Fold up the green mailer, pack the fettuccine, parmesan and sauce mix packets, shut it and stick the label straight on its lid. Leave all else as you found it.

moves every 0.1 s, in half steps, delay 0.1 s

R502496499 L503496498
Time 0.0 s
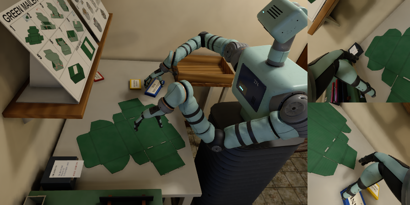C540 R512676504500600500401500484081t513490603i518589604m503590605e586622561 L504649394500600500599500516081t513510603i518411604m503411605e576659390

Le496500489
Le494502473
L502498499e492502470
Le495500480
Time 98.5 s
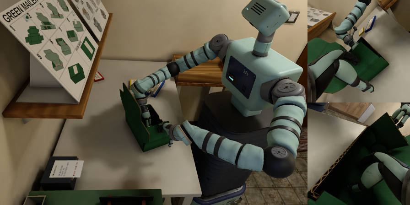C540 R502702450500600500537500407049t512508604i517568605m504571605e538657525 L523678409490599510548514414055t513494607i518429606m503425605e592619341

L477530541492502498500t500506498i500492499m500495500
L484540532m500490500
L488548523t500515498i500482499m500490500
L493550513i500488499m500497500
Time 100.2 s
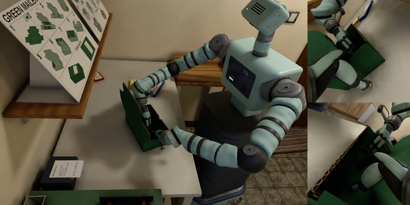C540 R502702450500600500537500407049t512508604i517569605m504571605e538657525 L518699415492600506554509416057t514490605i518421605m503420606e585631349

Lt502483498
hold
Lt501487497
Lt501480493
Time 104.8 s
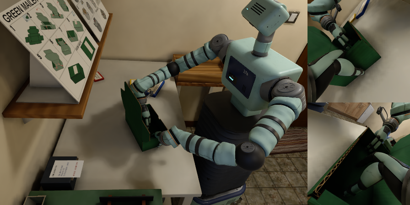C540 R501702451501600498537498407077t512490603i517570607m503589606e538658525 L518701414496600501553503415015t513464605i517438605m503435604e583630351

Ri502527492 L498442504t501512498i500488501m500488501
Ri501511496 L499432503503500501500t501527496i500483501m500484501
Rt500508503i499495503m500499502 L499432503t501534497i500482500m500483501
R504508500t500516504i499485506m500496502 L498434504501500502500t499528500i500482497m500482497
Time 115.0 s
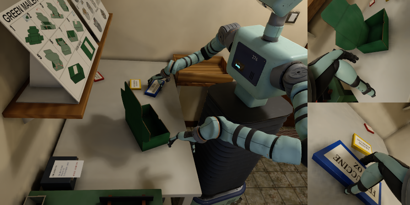C540 R515702538499600500407499537073t512498604i518586605m503582605e598650573 L541672389500600500595500468081t512510603i517411604m503410605e613602334

Rt501521500i500488502m500496500
Rt501529499i500485503m501494500
hold
hold
Rm500494500
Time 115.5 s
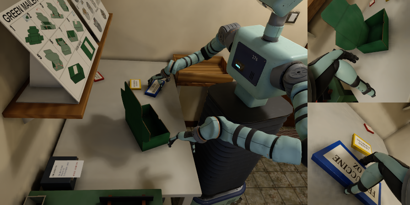C540 R515702538499600500407499537072t513498604i518585606m503581605e598650573 L541672389500600500595500468081t512510603i517411604m503410605e613602334

hold
R500496500
R501486502501498497500
R503470501
R502438499
R501408497e487478517
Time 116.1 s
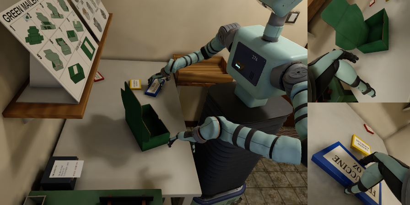C540 R516697538500600500407500536071t512499604i518584606m503581605e598648574 L541672389500600500595500468081t512510603i517411604m503410605e613602334

R499400487500496500500e476478514
R498408471500492500500e467490503
R495438447500488500500e458506487
R494468425500482500500e452516472
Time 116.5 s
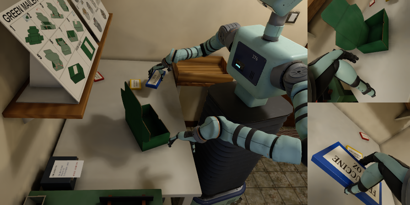C540 R515678533500600500405500532071t512499604i518584606m503581605e591646575 L541672389500600500595500468081t512510603i517411604m503410605e613602334

R493484414500480500500
R493492414500480500500
R494496416500478500500
R494496416498478501500
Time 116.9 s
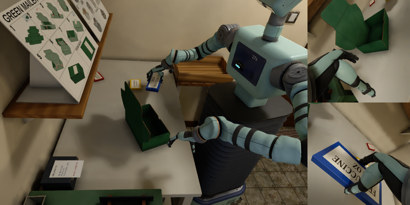C540 R513676515500600501402500518071t512499604i518584606m503581605e581651566 L541672389500600500595500468081t512510603i517411604m503410605e613602334

R494494416498480501500
R494496416497480499500
R494496416499478498500t503526499i498486502m500492500
R494496416500478500500e456504451
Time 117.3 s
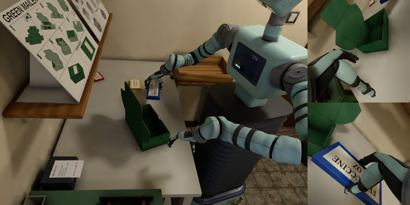C540 R511677496500600500400500502071t512499604i518584606m503581605e572655554 L541672389500600500595500468081t512510603i517411604m503410605e614602334

R494494416498480501500e459500452
R492494417498480501500e462500448
R494496416498478501500e463500447
R494496416498478501500e465498446
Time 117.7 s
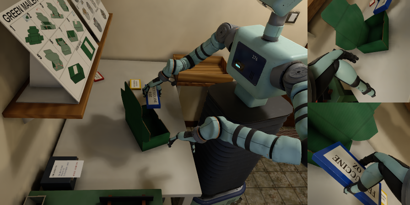C540 R509677477500600501401500486071t514499604i517584606m503581605e563655543 L541672389500600500595500468081t512510603i517411604m503410605e614602334

R495496418498480501500e465494446
R495496418497480499500t500526499i500486503m501493500
R493494419497480499500
R492494417498480501500
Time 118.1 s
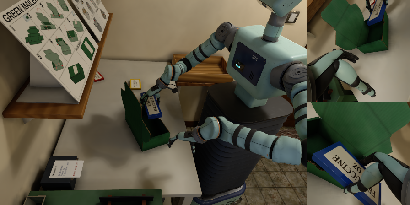C540 R507677461500600500404501472071t514499604i517584606m503581605e558654533 L541672389500600500595500468081t512510603i517411604m503410605e614602334

R492496417498478501500
R493496423498480501500
R498494455498488501500
R502494487
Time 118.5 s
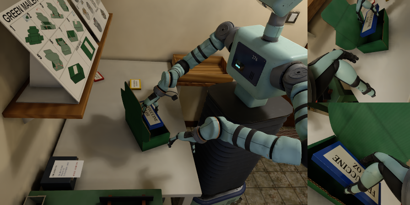C540 R505677441500600501410500457071t513499604i518584606m504581606e551650519 L541672389500600500595500468081t512510603i517411604m503410605e614602334

hold
hold
R500496504
L501498502
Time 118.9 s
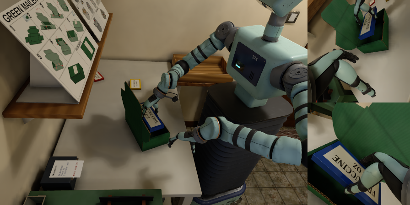C540 R505677441500600500410500456071t513499604i518584606m504581606e551650519 L541672389500600500595500468081t512510603i517411604m503410605e614602334

hold
R500498504
hold
hold
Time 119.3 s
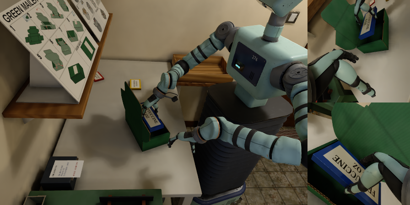C540 R505677441500600500410500456071t513499604i518584606m504581606e551650520 L541672389500600500595500468081t512510603i517411604m503410605e614602334

hold
R499526498
R496558498500502500500
R497568499
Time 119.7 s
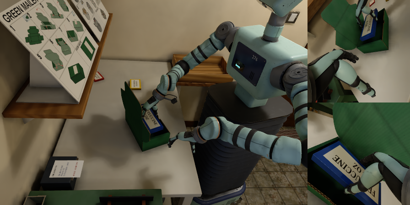C540 R504684440500600500410500457071t513499604i518584606m504581606e552651519 L541672389500600500595500468081t512510603i517411604m503410605e614602334

R500566500
R501560502e504504500
R501550502
R501534502
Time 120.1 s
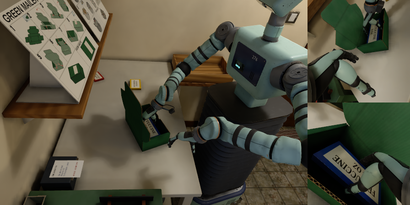C540 R504696440500600500410500457071t513499604i518584606m504581606e554653519 L541672389500600500595500468081t512510603i517411604m503410605e614602334

R504520502
R503506501
R501500502
hold
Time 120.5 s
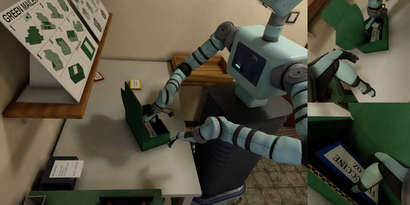C540 R504701440500600500410500457071t513499604i518584606m504581606e555653519 L541672389500600500595500468081t512510603i517411604m503410605e614602334

R501500502
R501496502500500500500
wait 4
R501496502
hold
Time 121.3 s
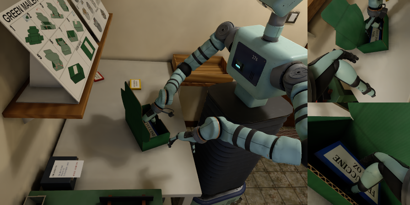C540 R504700440500600500410499457071t513499604i518584606m503581605e555653519 L541672389500600500595500468081t512510603i517411604m503410605e614602334

hold
Rt500525499i500488502m499493499
R501500502t500512501i500494501m500497500
R501502502502500499500t500499500i500499500m501500500
R502504503i500501500m500501500
R502498503t500499500m500502500
R501468502501498497500t500499500i500503499m500503500
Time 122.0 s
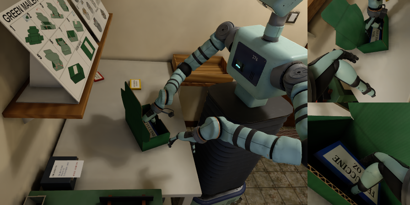C540 R504701440500600500410500457076t513496604i518585605m504583605e555653519 L541672389500600500595500468081t512510603i517411604m503410605e614602334

R501436502t500498500i500503498m500504500
R501420502t500493499i500507497m500506500
R500420504t500494499i500506497
R499424514502502499500i500505498
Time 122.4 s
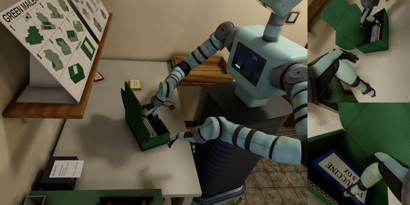C540 R503685441501600500410500456081t513490603i518588605m504589605e552651520 L541672389500600500595500468081t512510603i517411604m503410605e614602334

R494432531502504499500i500502499e484486516
R487460562500506500500i500501500e492490543
R481486591500508500500e504496569
R478496604500510500500e511496576
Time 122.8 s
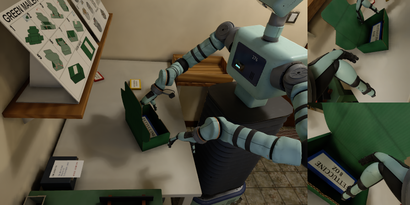C540 R501676453501600500408501460081t513489603i518588605m504589605e552650529 L541672389500600500595500468081t512510603i517411604m503410605e614602334

R477498605500512500500t500501500e516492576
R477498605502510499500
R478500604503510501500
R479500601500510500500
